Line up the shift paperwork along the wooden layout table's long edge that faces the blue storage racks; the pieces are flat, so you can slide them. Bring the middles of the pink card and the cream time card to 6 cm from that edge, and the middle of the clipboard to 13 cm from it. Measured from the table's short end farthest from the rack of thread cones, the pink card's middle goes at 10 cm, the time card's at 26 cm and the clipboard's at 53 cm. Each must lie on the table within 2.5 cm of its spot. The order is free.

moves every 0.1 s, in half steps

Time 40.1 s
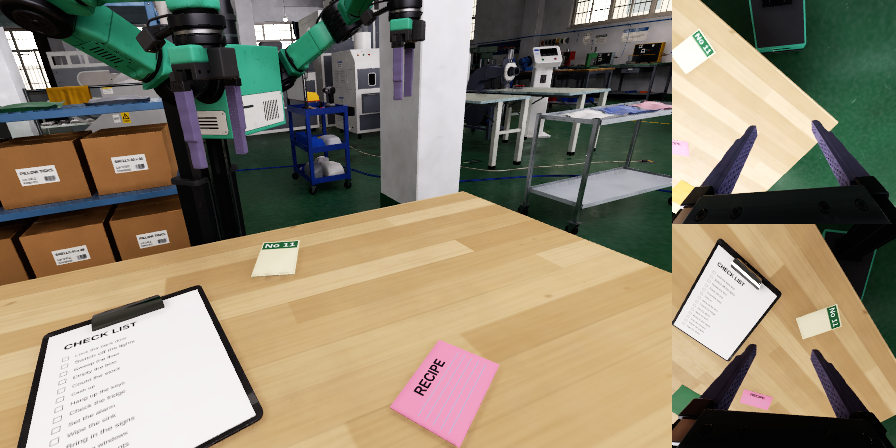C523 R456530384500600500540500592080e388469414 L535518462500600500540500592080e504471529

R498498503500500500460 L498498503500500500460
R493508496498502499460 L488506497498504499460
R485522482496508500460 L475520487494508499460
R476538466493512500460 L460534473491512499460
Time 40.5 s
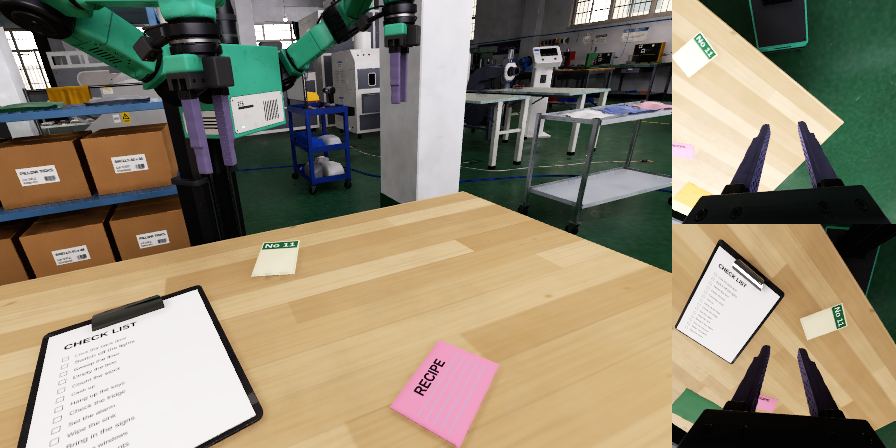C523 R454534380500600498543501590034e387470415 L531522459501600497544502590025e505471530

R470552453489516498460 L444546461488518497460
R465560446488518497500 L434552455486520496500
R460562443487520499500 L432554453485522498500e505510496
R461564441487520499500 L431556452485522498500
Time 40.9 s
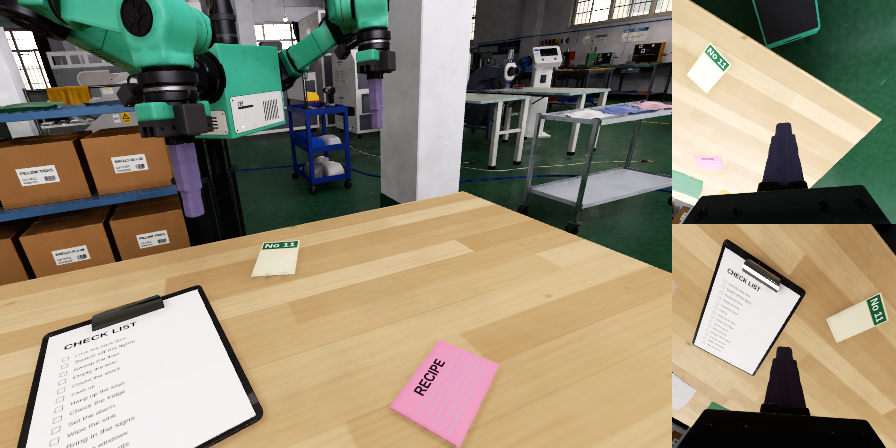C523 R446547368500600490556508583000e386470415 L517534449502599488557509581000e507473531

R461564441487520499500 L431556452485522498500
R461564441485522498500 L432556451483522497500
R461564441485522498500 L432556451483522497500
R463566442487520499500 L431556452485524498500e493520470
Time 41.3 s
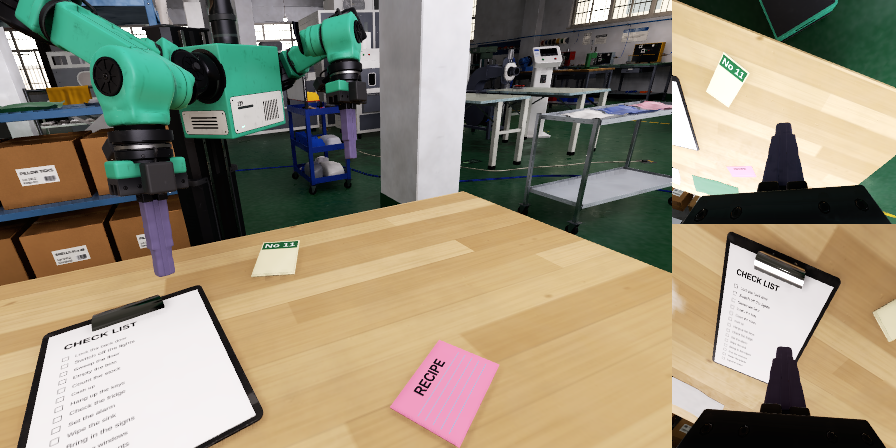C523 R438562354499598481568514572000e387473412 L502546438501597476571516569000e507478527

R463566442487520499500 L432556453486524496500
R466564448487520499500 L433556452484522495500
R471558456487516499500 L432558451483522497500
R479546469488512500500 L433558452483522497500
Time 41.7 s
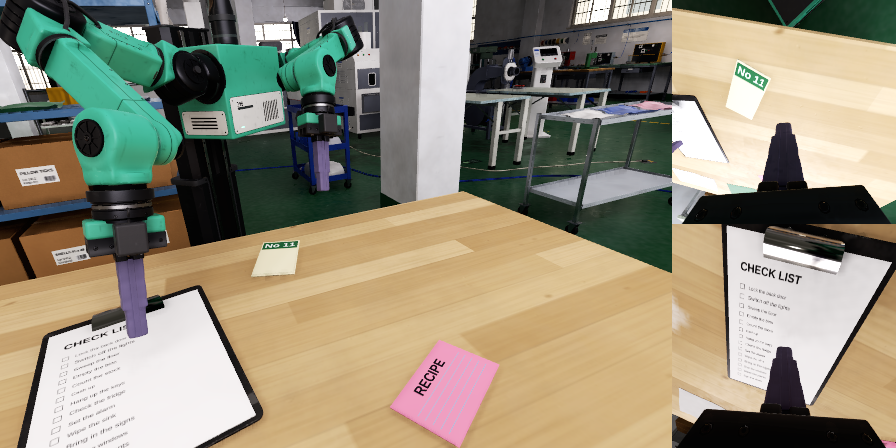C523 R431576343497596474577519561000e390480408 L487560426499594466582520554000e504483519

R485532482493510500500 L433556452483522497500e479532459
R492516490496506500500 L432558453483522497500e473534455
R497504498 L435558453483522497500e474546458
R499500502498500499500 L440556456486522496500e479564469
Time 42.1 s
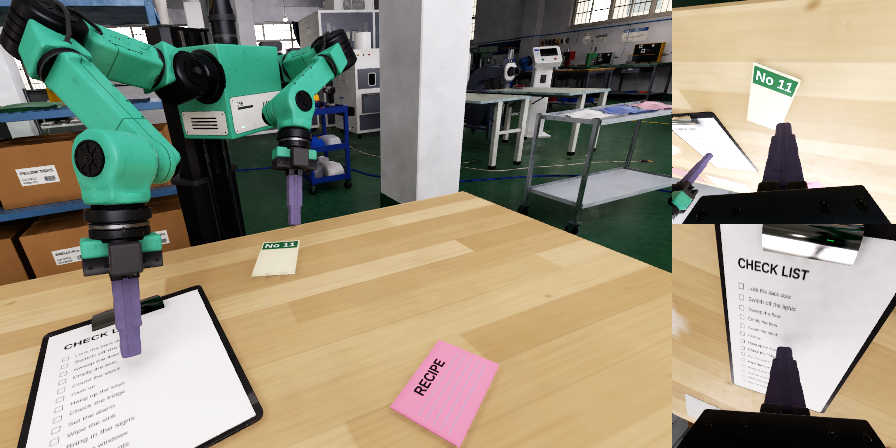C523 R430580341496596471579520557000e391483406 L472573415495590457590523537000e499492509

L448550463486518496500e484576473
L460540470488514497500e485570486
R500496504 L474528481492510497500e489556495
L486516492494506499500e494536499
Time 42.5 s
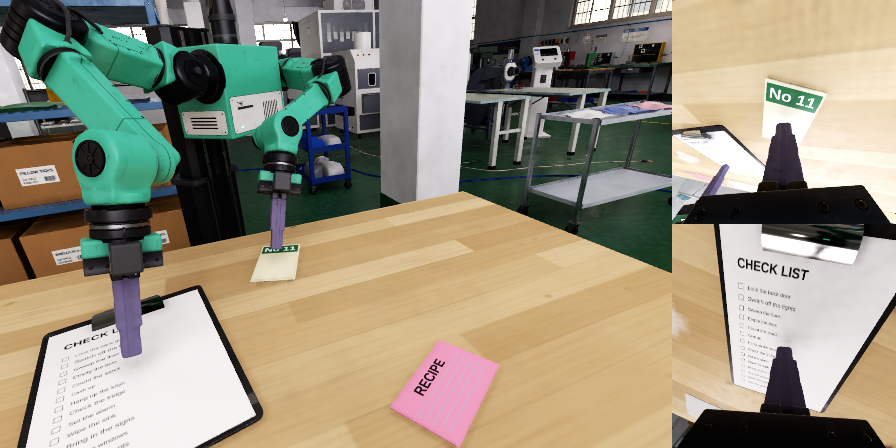C523 R430580341496596471579520557000e391483406 L464581410491587452594524526000e496506505

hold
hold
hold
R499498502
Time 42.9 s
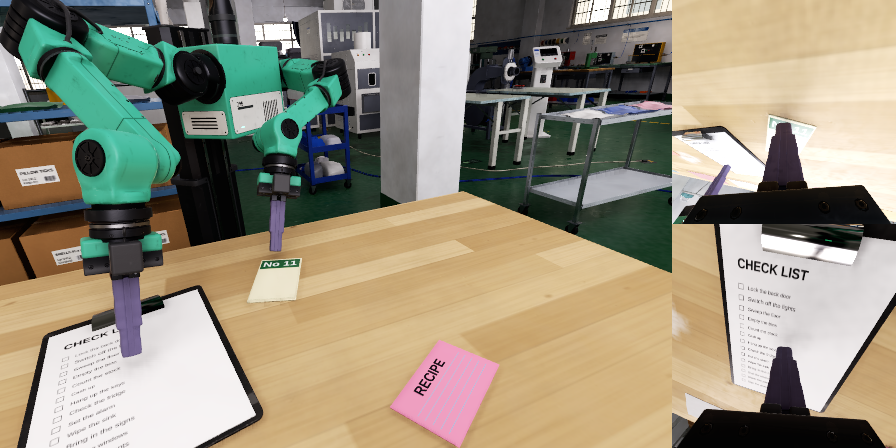C523 R430580341496596471579520557000e391482406 L464582409491587451594524525000e496508506

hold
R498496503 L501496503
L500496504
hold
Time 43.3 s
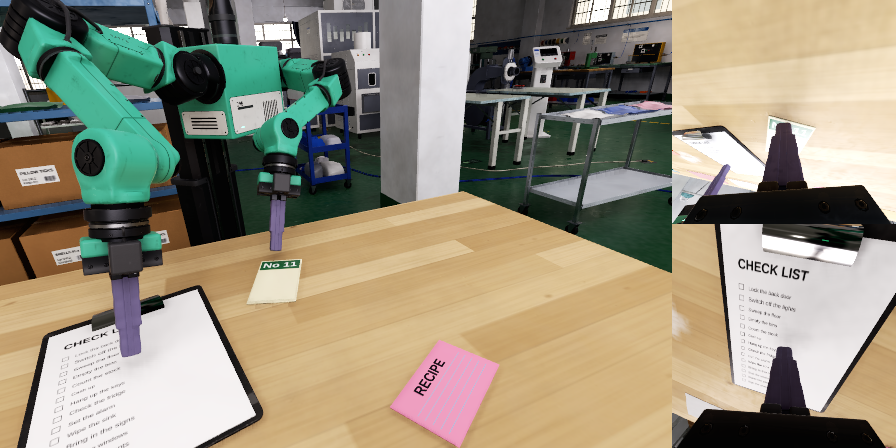C523 R430580341496596471579520557000e391482407 L464581410491587451594524525000e496508506

hold
R498500503 L500498500
R500514504 L505492491492500497500
R499526506 L510486480484500495500
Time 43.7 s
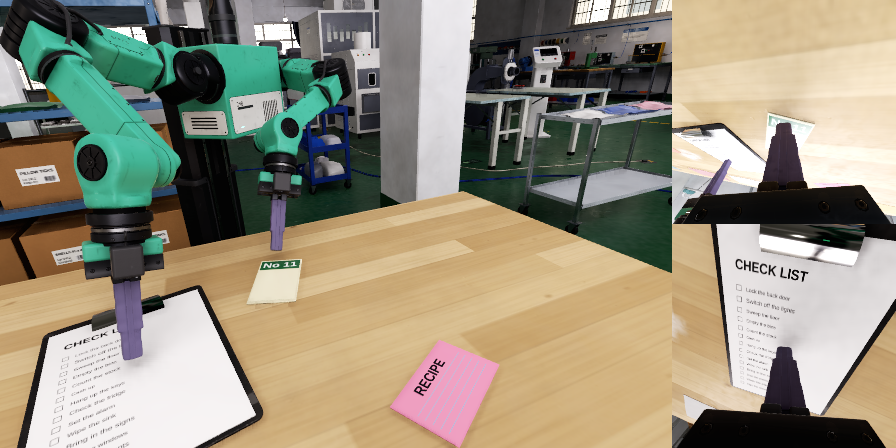C523 R430582342496596471579520557000e391483406 L465580408492585447594523524000e496508506

R499524506 L515486465477502495500
R498514503 L519490453471504494500
R499510502 L521498454470504491500
R499512502 L518504459474504493500
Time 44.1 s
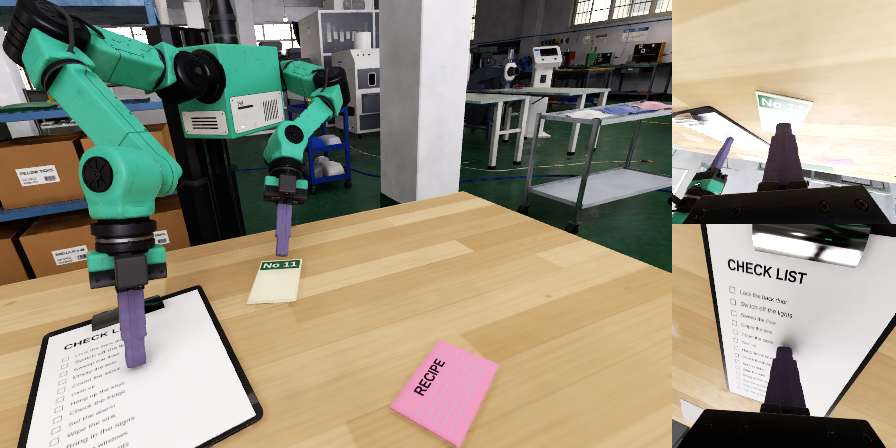C523 R430585342496596471579521557000e391485405 L470579398495573432596523517000e495513506

L512508470480502495500
L507510481486500496500
L504506490
L502502497497500501500
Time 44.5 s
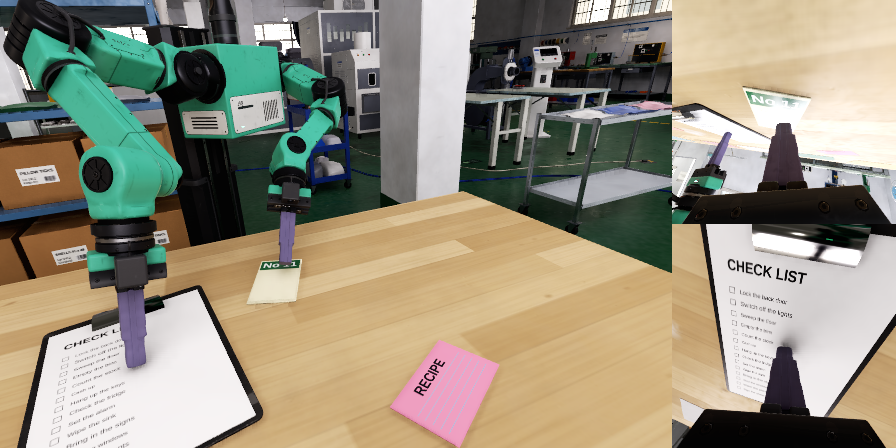C523 R430585342496596471579521557000e391485405 L471581395496567426596522515000e494519507

hold
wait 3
L498500499
hold
L499502497
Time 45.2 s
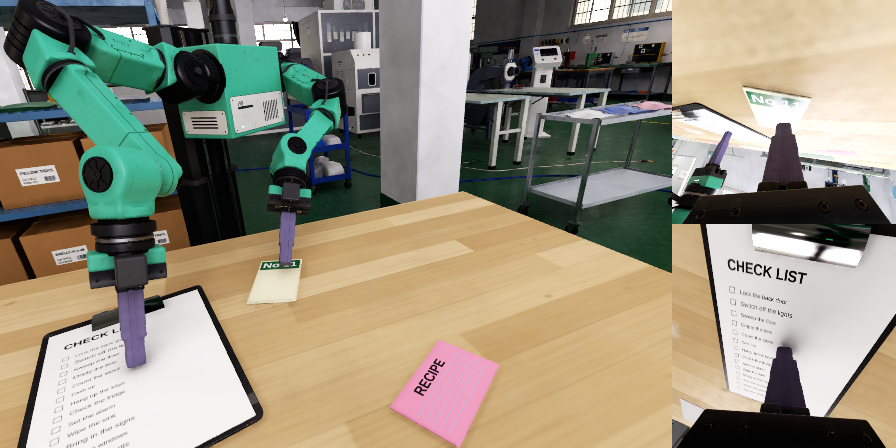C523 R430585342496596471579521557000e391486405 L471581394496567426596522515000e493520507

hold
L498500499
hold
L498504499
L498514499
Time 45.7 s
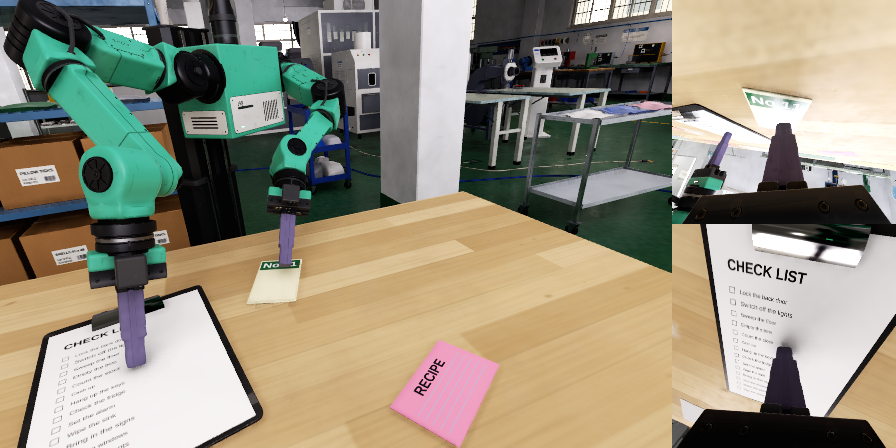C523 R430585342496596471579521557000e391486405 L471582394496567426596522515000e493520507

L498520499
L500516500
L504512505
L513512513504500500500e507510511
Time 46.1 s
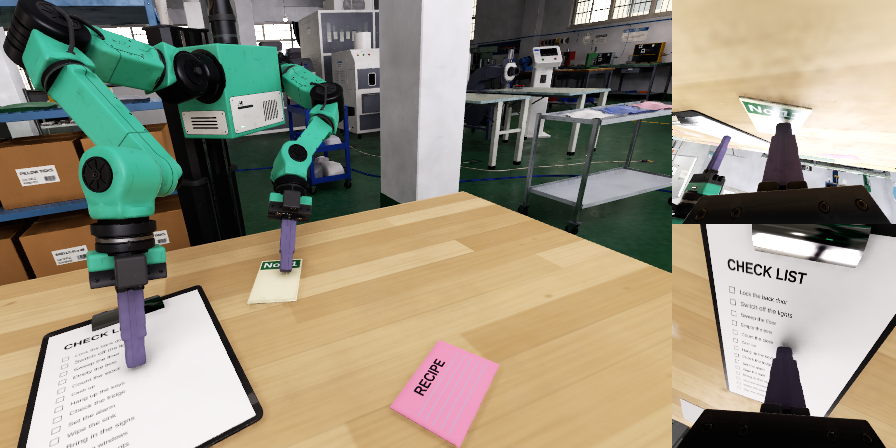C523 R430585342496596471579520557000e391486405 L471584395495567426596522514000e492522507

L527512528508500503500e522500521
L543512545510500504500e539484531
L556512561512498503500e550472538
L565512570517498503500
